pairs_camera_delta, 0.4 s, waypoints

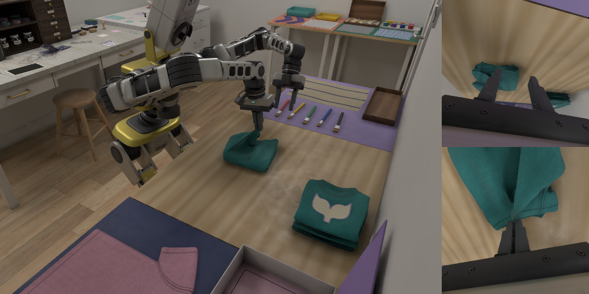R 137 -73 1157, 15 86 48, -85 -14 51, 3. L 238 -153 1215, -19 98 6, 87 20 -45, 48. Base. Camera 660, 1 -83 -56

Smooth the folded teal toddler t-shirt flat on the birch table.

R: position x=+1 y=+6 z=+4 grip=+2 | base forward=+0 left=+0 turn_left=+0.0
